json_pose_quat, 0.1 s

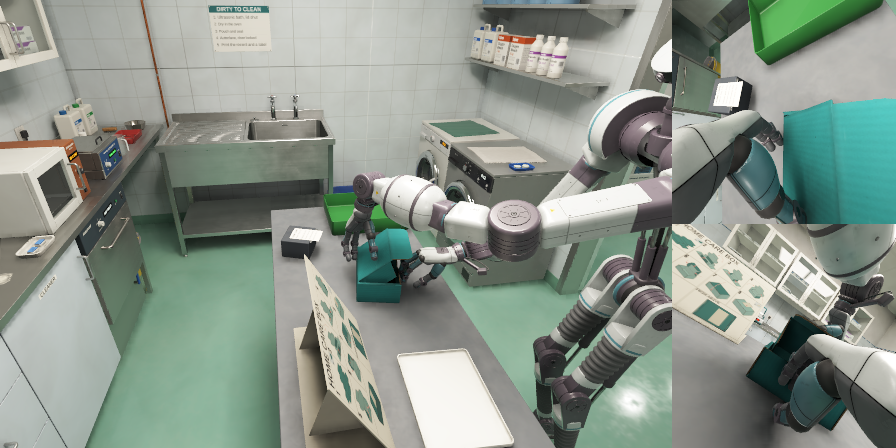R 655 10 38, 55 7 -83, 83 9 55, 32, tips 21 32 153, 29 84 155, 6 84 155. L 824 -17 109, -17 50 -85, -57 65 50, 106, tips 22 5 153, 30 -121 154, 6 -121 154. Base. Camera 823 1061 843, 7 -87 -50, -100 -9 1
{"right": {"position": [0.655, 0.010, 0.038], "rotation": [0.191, 0.637, 0.714, 0.218], "gripper": 0.032, "thumb": [0.021, 0.032, 0.153], "index": [0.029, 0.084, 0.155], "middle": [0.006, 0.084, 0.155]}, "left": {"position": [0.824, -0.017, 0.109], "rotation": [0.003, -0.313, 0.910, 0.274], "gripper": 0.106, "thumb": [0.022, 0.005, 0.153], "index": [0.030, -0.121, 0.154], "middle": [0.006, -0.121, 0.154]}, "base": [0.000, 0.000, 0.000]}

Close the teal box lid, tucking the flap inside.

{"right": {"rotation": [0.191, 0.637, 0.715, 0.218], "gripper": 0.033, "thumb": [0.021, 0.031, 0.153], "index": [0.029, 0.084, 0.154], "middle": [0.006, 0.086, 0.155]}, "left": {"position": [0.823, -0.012, 0.099], "rotation": [0.013, -0.294, 0.916, 0.272], "gripper": 0.103, "thumb": [0.024, 0.003, 0.154]}}
